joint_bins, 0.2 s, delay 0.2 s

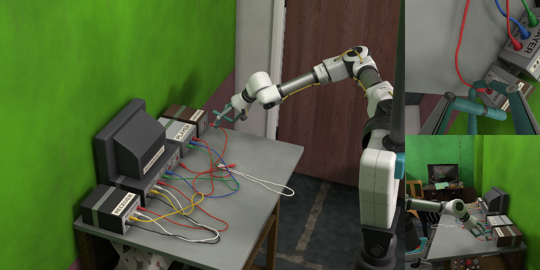R joints 99 67 -119 96 60 -36 48, 733 -469 43, 59 0 -81, 81 0 59, 33, tips 0 53 154, 7 4 199, -7 3 199. Torso joints 292. Base. Camera -83 1517 1454, 34 -76 -56, -92 -40 -1

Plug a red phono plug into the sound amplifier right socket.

132 122 127 119 150 126 107 43 128 128 128 128 128 128 128 128 128 128 128 128 128
